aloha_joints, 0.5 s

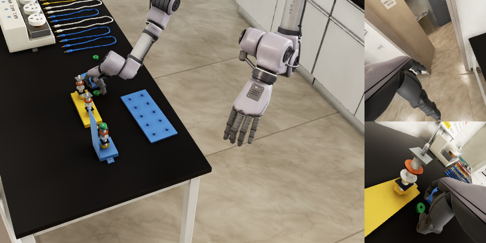R joints -5 6 57 -33 -65 120, 281 -434 21, 0 1 -100, -20 -98 -1, 21, tips 15 21 109, 23 71 110, 5 44 74, -11 40 66, -27 37 60. L joints 13 7 122 7 -98 4, 494 296 420, 0 0 -100, -100 0 0, 96, tips 15 12 123, 26 -105 124, 5 -106 125, -16 -106 122, -40 -102 103. Torso joints 718. Base. Camera 1338 602 1285, -62 -36 -70, -55 84 5
[0.231, 0.125, 2.133, 0.115, -1.714, 0.067, 1.00, 0.015, 0.012, 0.123, 0.026, -0.105, 0.124, 0.005, -0.106, 0.125, -0.016, -0.106, 0.122, -0.040, -0.102, 0.103, -0.087, 0.108, 0.995, -0.579, -1.129, 2.089, 0.22, 0.015, 0.021, 0.109, 0.023, 0.071, 0.110, 0.005, 0.044, 0.074, -0.011, 0.040, 0.066, -0.027, 0.037, 0.060, 0.718, 0.000, 0.000, 0.000]

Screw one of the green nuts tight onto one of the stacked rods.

[0.232, 0.126, 2.133, 0.117, -1.715, 0.068, 1.00, 0.015, 0.012, 0.123, 0.026, -0.105, 0.124, 0.005, -0.106, 0.125, -0.016, -0.106, 0.122, -0.040, -0.102, 0.103, -0.056, 0.106, 0.913, -0.593, -1.089, 2.119, 0.19, 0.015, 0.024, 0.109, 0.023, 0.069, 0.110, 0.005, 0.044, 0.075, -0.011, 0.040, 0.067, -0.027, 0.037, 0.060, 0.718, 0.000, 0.000, 0.000]
